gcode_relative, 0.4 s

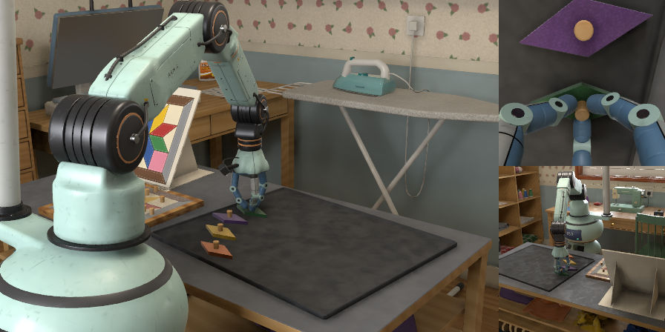R 572 203 811, 1 1 -100, 58 81 1, 13, tips 0 -14 146, 12 7 146, -13 8 146. Base. Camera -623 -858 1413, 71 63 -30, 66 -75 -2

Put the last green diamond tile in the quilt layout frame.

G91 G1 X0.0 Y0.0 Z0.0 A0.0 B0.0 C0.0 S0.0
M100 (thumb) 0.0 3.6 -2.4
M100 (index) -7.5 -4.8 -3.8
M100 (middle) 6.8 -4.3 -3.3
